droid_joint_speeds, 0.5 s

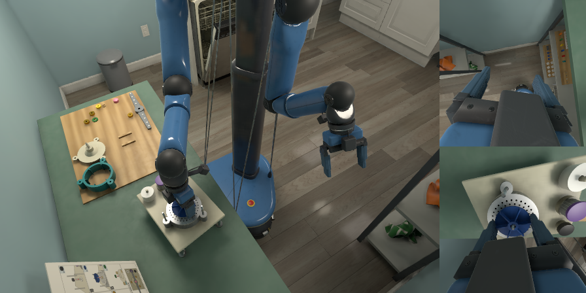R joints -34 39 61 0 -100 53, 559 107 133, 0 0 -100, -32 -95 0, 73. L joints 58 -9 145 0 -109 -18, 254 497 237, 24 40 -88, 66 -73 -15, 94. Torso joints 809. Base. Camera 838 447 930, -52 -35 -78, -52 86 -4

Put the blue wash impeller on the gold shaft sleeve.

[0.00, 0.00, -0.03, 0.00, 0.03, 0.00, 0.06, 0.00, 0.00, 0.00, 0.00, 0.00, 0.00, 0.00, 0.000, 0.000, 0.000, 0.000]
